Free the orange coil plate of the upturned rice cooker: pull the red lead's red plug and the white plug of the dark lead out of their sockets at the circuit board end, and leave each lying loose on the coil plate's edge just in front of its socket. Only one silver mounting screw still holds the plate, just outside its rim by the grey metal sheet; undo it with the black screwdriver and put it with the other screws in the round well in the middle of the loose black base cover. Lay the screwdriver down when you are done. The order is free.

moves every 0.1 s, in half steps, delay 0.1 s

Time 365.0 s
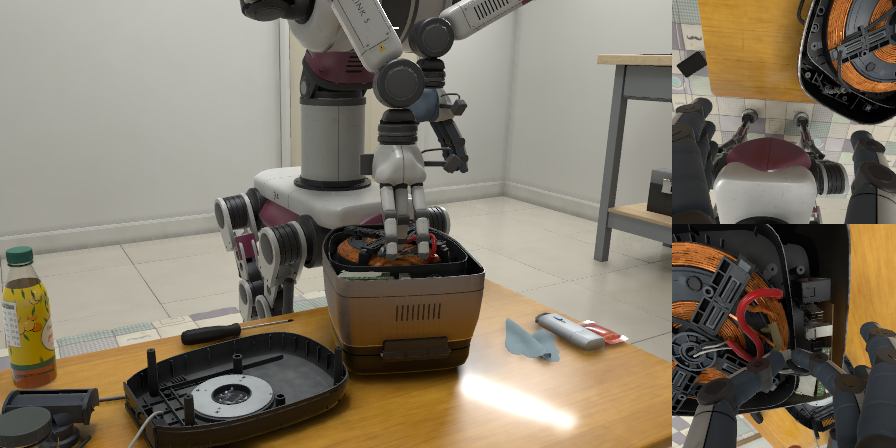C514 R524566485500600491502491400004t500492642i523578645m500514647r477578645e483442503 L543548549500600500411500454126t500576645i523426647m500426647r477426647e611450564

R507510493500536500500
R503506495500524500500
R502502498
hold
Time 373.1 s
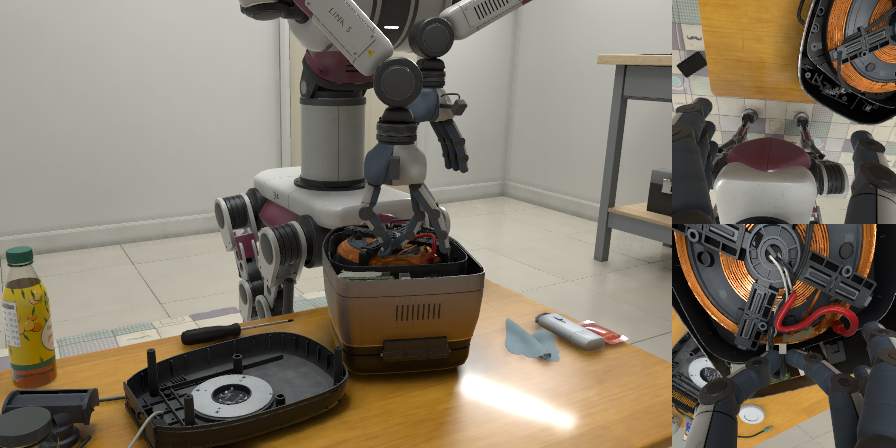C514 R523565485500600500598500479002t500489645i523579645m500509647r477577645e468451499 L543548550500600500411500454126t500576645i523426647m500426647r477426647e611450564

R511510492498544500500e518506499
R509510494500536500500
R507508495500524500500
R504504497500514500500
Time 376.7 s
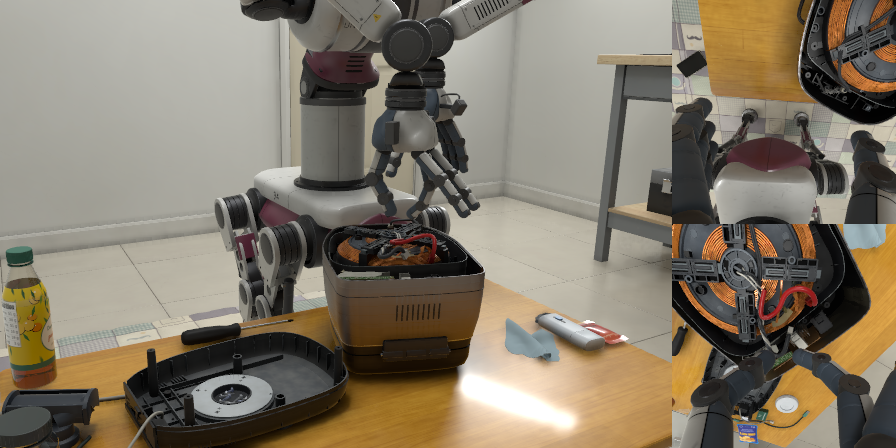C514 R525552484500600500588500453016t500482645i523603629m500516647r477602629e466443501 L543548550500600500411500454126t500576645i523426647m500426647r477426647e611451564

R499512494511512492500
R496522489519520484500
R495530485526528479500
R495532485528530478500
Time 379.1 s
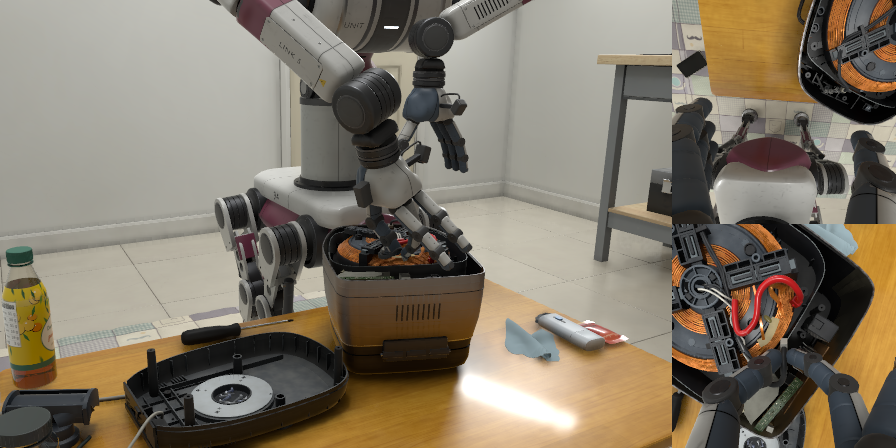C514 R524567480525594524571500429001t500490646i523601630m500509647r477602630e455464498 L543548550500600500411500454126t500576645i523426647m500426647r477426647e611451564

Ri500494505r500494505
Rt500531479i500494505m500456464r500494505
Ri500493505r500493505
Ri500493504
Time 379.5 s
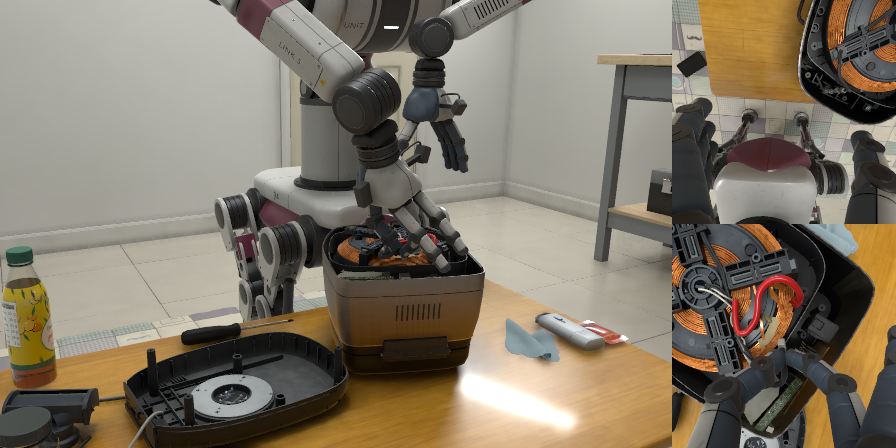C514 R524567480525594524571500429000t500493645i523594637m500507646r477594637e455464498 L543548550500600500411500454126t500576645i523426647m500426647r477426647e611451564

Ri500496503m500456465
Ri500495503r500495503
Rt500527482i500498501m500460469r500498501
Rt500512492i500505497m500477486r500505497
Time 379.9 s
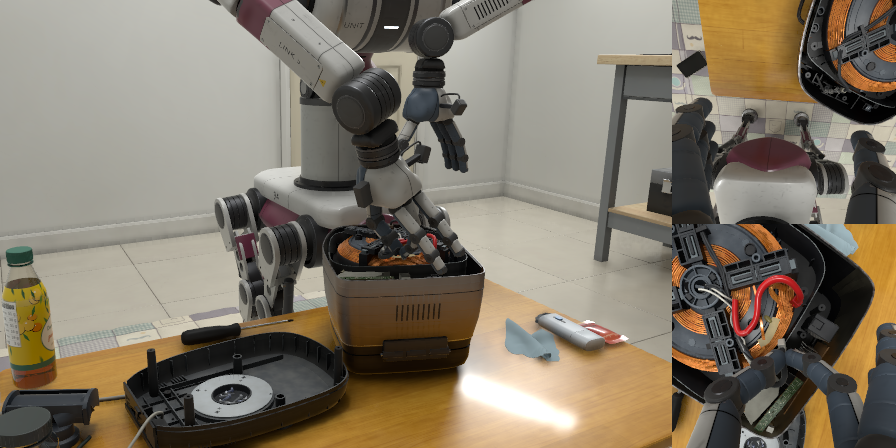C514 R524567480525594524571500429000t500493645i523587641m500507646r477588640e455464498 L543548550500600500411500454126t500576645i523426647m500426647r477426647e611451564

Rt500495499i500511493m500501498r500511492
Rt500488500i500512492m500510500r500514489
Rt500488501m500512501
Rt500490500i500504496m500511501r500508493
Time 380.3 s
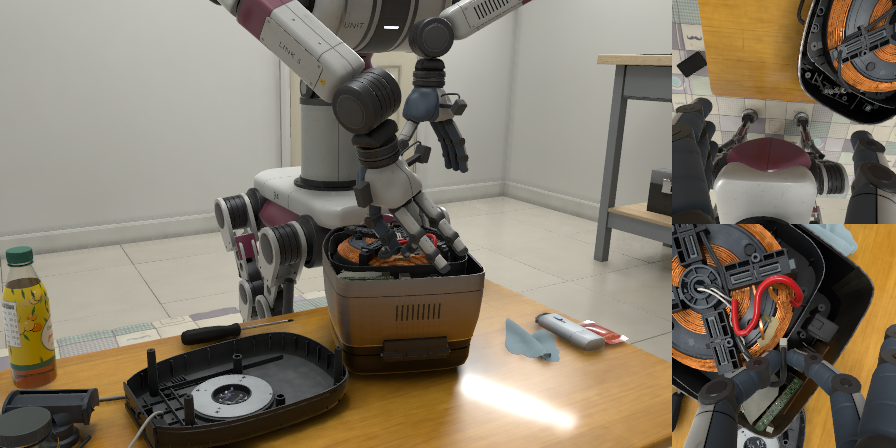C514 R524567480525594524571500429008t500486644i523596635m500512646r477596635e455464498 L543548550500600500411500454126t500576645i523426647m500426647r477426647e611451564

Rt500496500i500505495m500504500r500507494
Rr500504496
Rt500501500i500504497m500498500r500503497
Rr500501499
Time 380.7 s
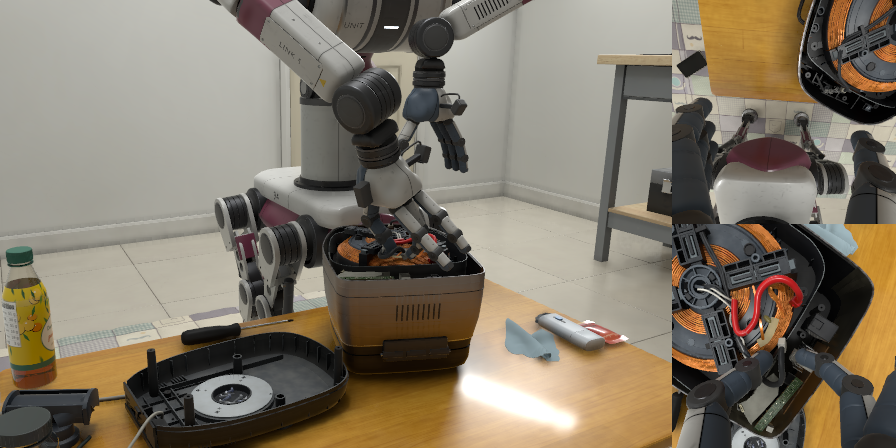C514 R524567480525594524571500429021t500480645i523601630m500518646r477602630e455464498 L543548550500600500411500454126t500576645i523426647m500426647r477426647e611451564

R500500500496500503500
R502500502493500507500
R505500505487498515500e528476497
R508502509478498523500
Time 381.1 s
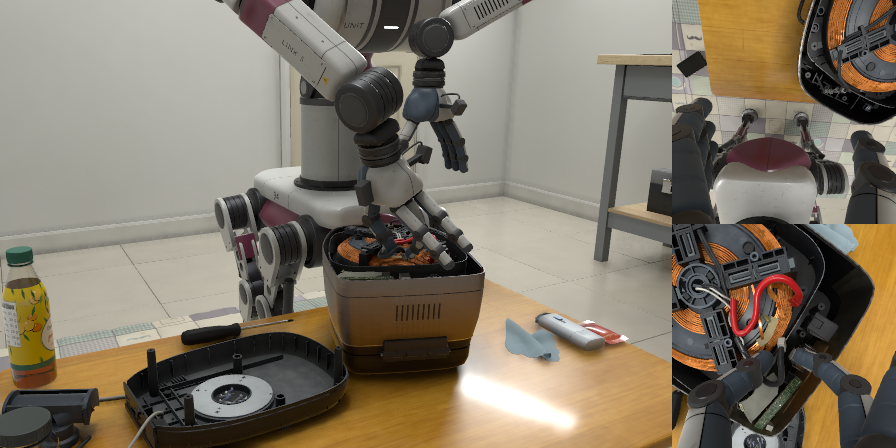C514 R525567480521595521571500429018t500481645i523603629m500517647r477603629e458461498 L543548550500600500411500454126t500576645i523426647m500426647r477426647e611451564

R510502508471496530500
R512500508468496533500
R510502510466496535500
R510506510464498535500e621460527
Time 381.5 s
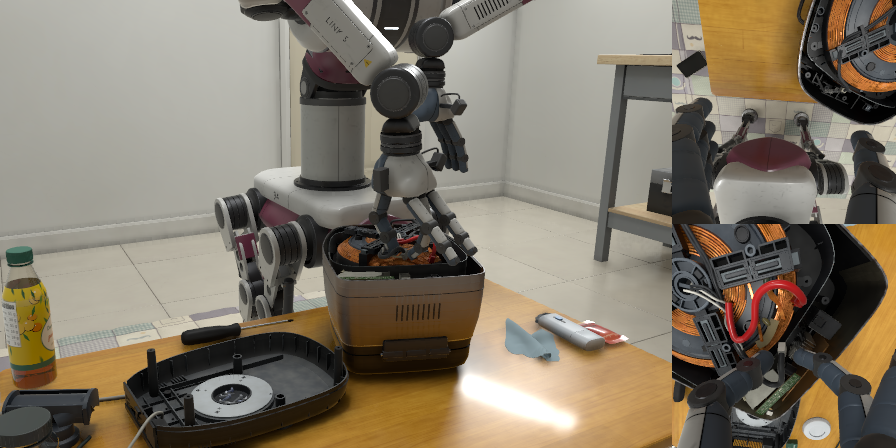C514 R526567481500600500573500431018t500481645i523603629m500517647r477603629e478449500 L543548550500600500411500454126t500576645i523426647m500426647r477426647e611451564

R510506508464498534500
R509506506467498531500
R507506507472498526500
R505504505481498518500
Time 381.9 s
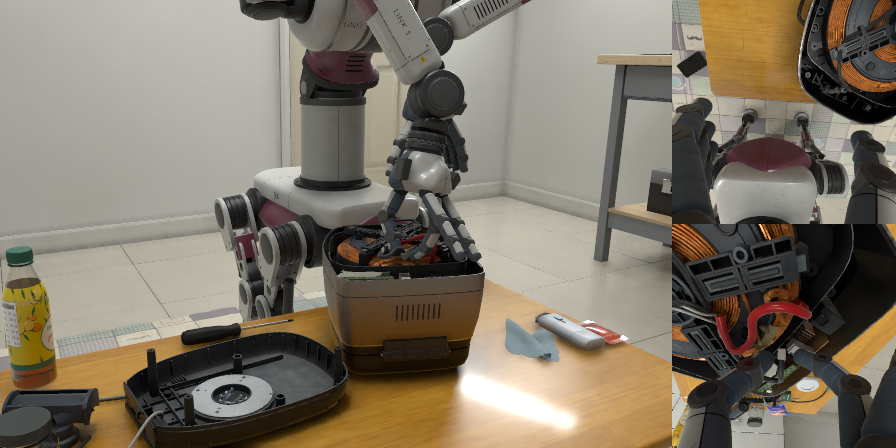C514 R527569482478594475574500433018t500481645i523603629m500517647r477603629e501446508 L543548550500600500411500454126t500576645i523426647m500426647r477426647e611451564

R503502504490500510500
hold
Rt500504500m500495500
hold
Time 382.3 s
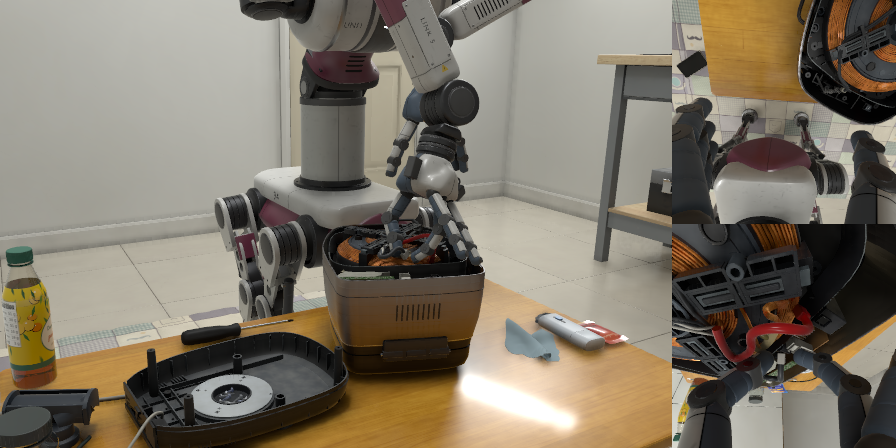C514 R528569483472591469574500433018t500481645i523603629m500517647r477603629e505447510 L543548550500600500411500454126t500576645i523426647m500426647r477426647e611450564

R500498500t500504500m500495500
Rt500504500m500495500
Rt500504500m500495500
Rt500504500m500495500
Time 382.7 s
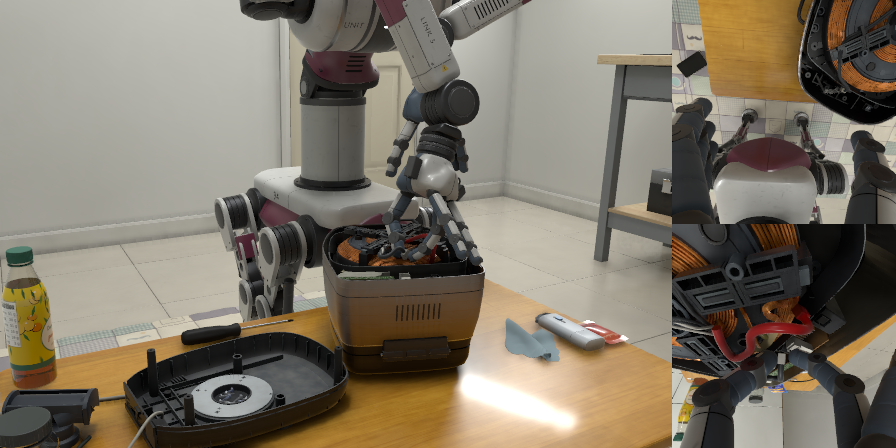C514 R528569483472591469574500433007t500485645i523603629m500511647r477603629e505447510 L543548550500600500411500454126t500576645i523426647m500426647r477426647e611450564

Rt500504500m500495500
Rt500506498i500499501m500489496r500499501
Rt500519491i500497503m500471483r500496504
Rt500529483i500494505m500458468r500494505
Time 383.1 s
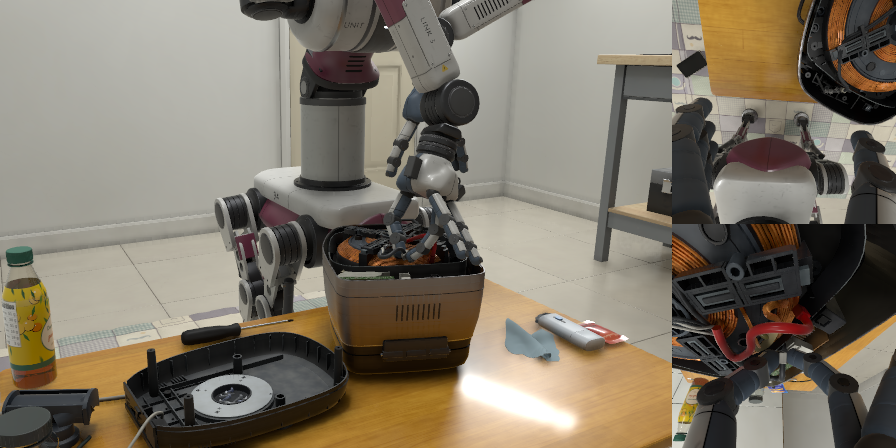C514 R528569483472591469574500433003t500487645i523602629m500508647r477603629e505447510 L543548550500600500411500454126t500576645i523426647m500426647r477426647e611450564

Rt500532480i500492506m500456464r500493506
Ri500493505r500492506
Rt500530481i500494505r500494504
Ri500493504r500495503
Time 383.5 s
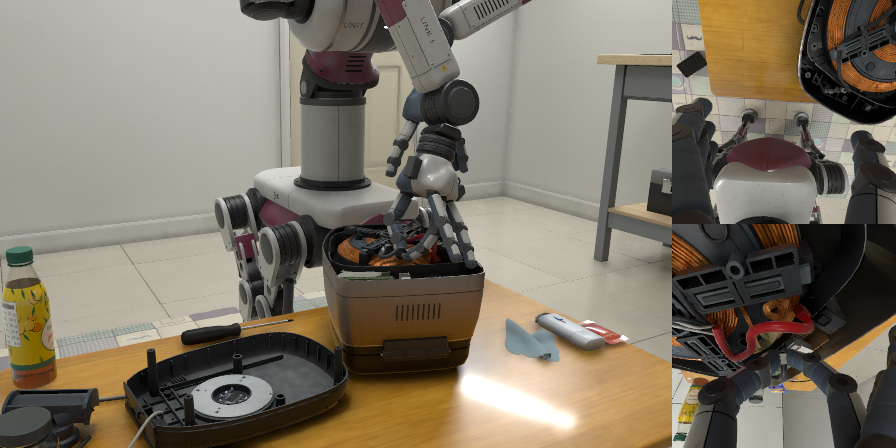C514 R528569483472591469574500433000t500489644i523594636m500507646r477593637e505447510 L543548550500600500411500454126t500576645i523426647m500426647r477426647e611450564

Ri500493504r500494504
R500500500500498500500i500494504r500493504
R500500500502492498500i500493504
R498498500505484495500
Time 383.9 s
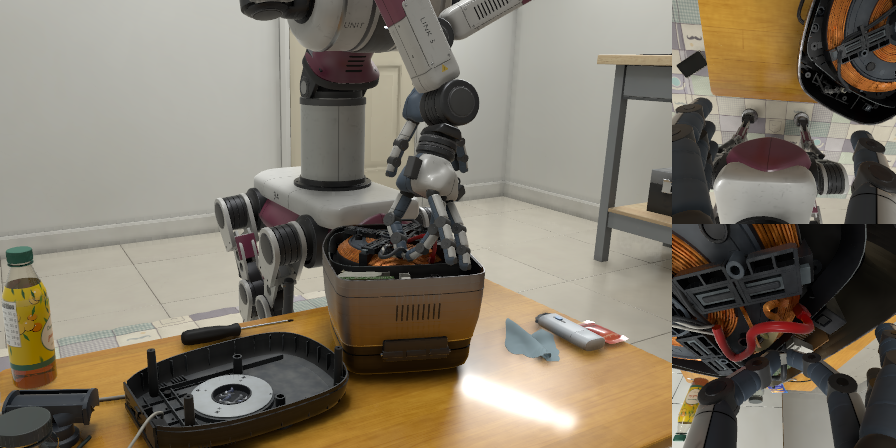C514 R528569483473591469575500434000t500489644i523587641m500507646r477586642e505447510 L543548550500600500411500454126t500576645i523426647m500426647r477426647e611450564

R494496501510470490500r500496502
R493494503515458483500i500496502r500496502e444474482
R491492504519450480500e426474478
R489492504521444480500e418480477
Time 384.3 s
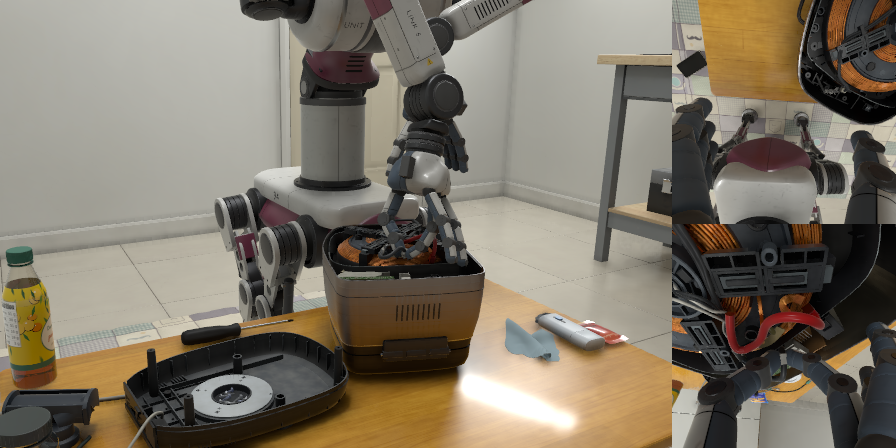C514 R527568483488595472588497453000t500489644i523581644m500507646r477581644e494442506 L543548550500600500411500454126t500576645i523426647m500426647r477426647e611451564

R490492502521442480500e417490480
R492492502521444484500e415502480
R492494502521446494500e419524479
R494500501524446506500e429542479
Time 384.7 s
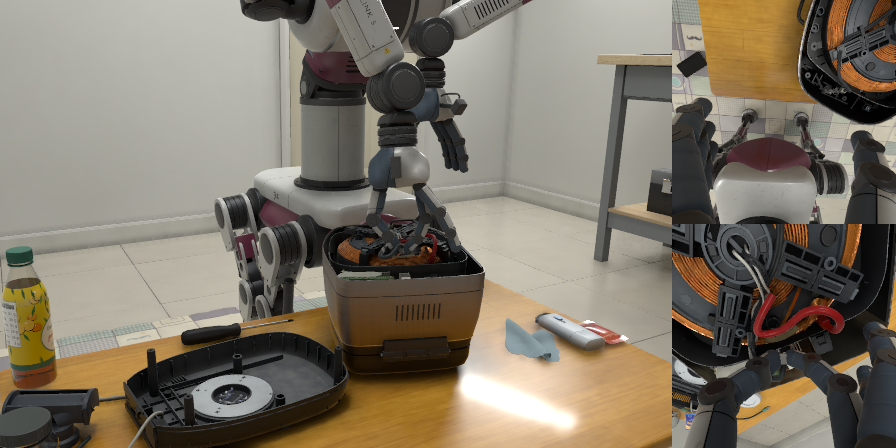C514 R525566484509599487599490492000t500489644i523580645m500507646r477580644e477442502 L543548550500600500411500454126t500576645i523426647m500426647r477426647e611451564

R498498498524444510500
R498498500527442511500
R498498500527442511500
R496498503525442512500
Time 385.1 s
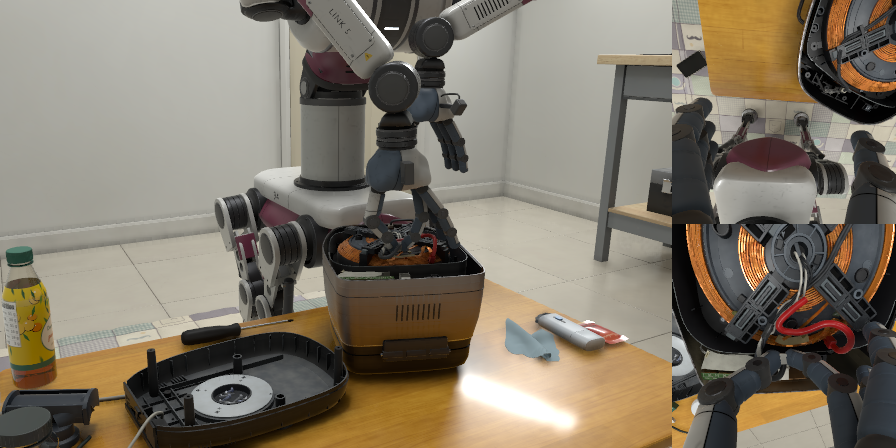C514 R524566485504600505597495525000t500489644i523580645m500507646r477580644e470450499 L543548550500600500411500454126t500576645i523426647m500426647r477426647e611451564

R498500502525440512500
R498500502525440513500
R500500502525444513500
R500500502523448512500
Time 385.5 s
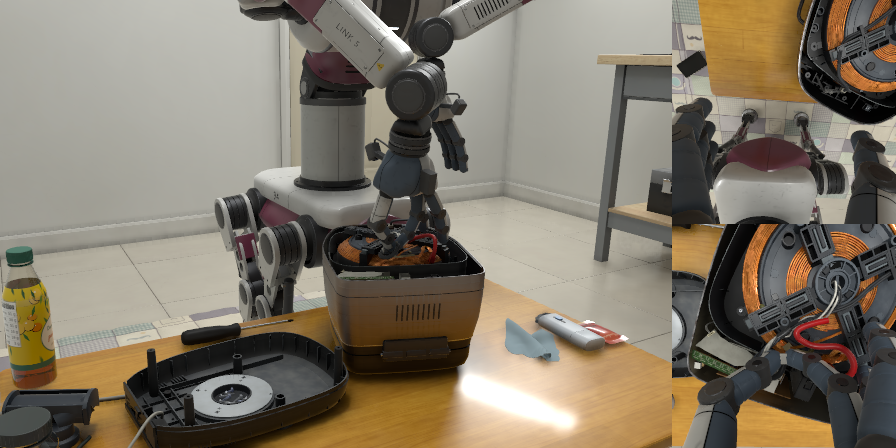C514 R523566485488596524575493565000t500489644i523579645m500507646r477580644e475461498 L543548550500600500411500454126t500576645i523426647m500426647r477426647e611451564

R501500504518458509500
R501500504511472506500
R503500504505484503500e511514502
hold
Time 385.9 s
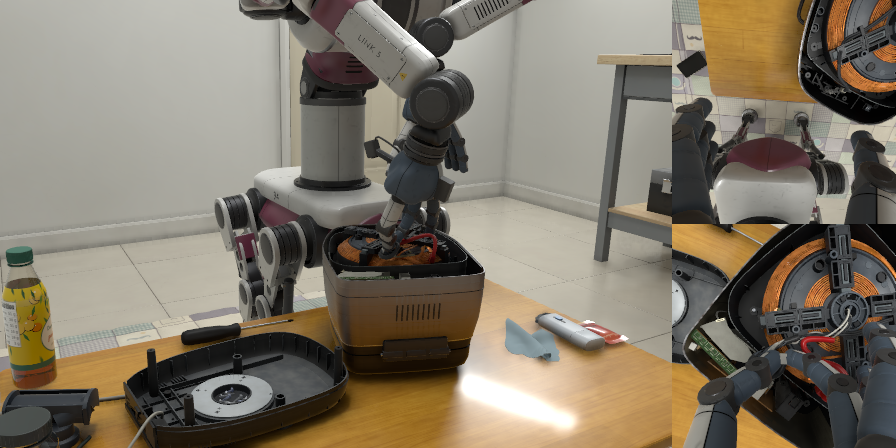C514 R522566486476592530557488581000t500489644i523579645m500507646r477580644e480465499 L543548550500600500411500454126t500576645i523426647m500426647r477426647e611451564

R502502502498502500500
R504502501494510499500
R504502501487524494500
R505502503482536491500
